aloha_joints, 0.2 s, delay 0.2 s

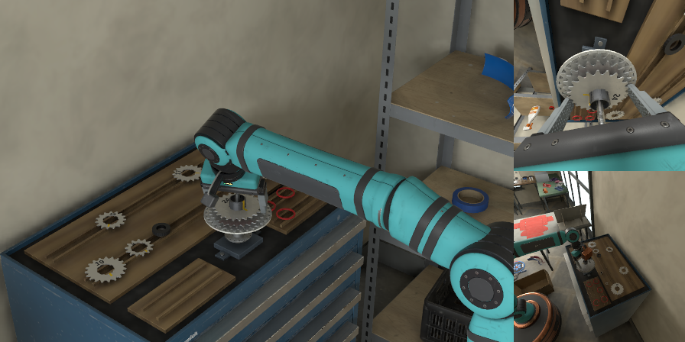R joints 24 4 87 -22 79 67, 645 -344 105, 1 -41 -91, 100 3 0, 98. Camera 216 1048 1073, 23 -82 -52, -96 -26 -1
[0.411, 0.062, 1.515, -0.383, 1.385, 1.167, 0.89]

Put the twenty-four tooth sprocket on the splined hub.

[0.411, 0.062, 1.516, -0.382, 1.385, 1.167, 1.00]
